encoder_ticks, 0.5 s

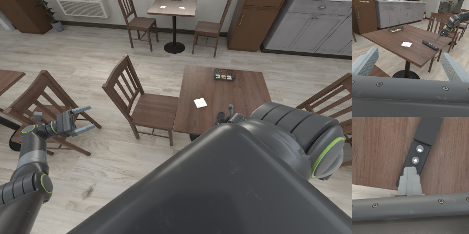R joints -31 42 99 21 -45 -137, 276 -532 88, 38 -25 -89, -54 -84 0, 0. L joints 47 13 30 97 -99 77, 617 86 314, -14 -99 -7, -99 14 1, 110. Torso joints 865. Camera 112 -44 823, 44 -32 -84, -59 -81 0
1701,2527,3179,2292,1531,489,0,2586,2193,2391,3157,926,2927,110,865

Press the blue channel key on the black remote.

1587,2622,3356,2267,1484,635,63,2587,2193,2387,3156,926,2925,110,865
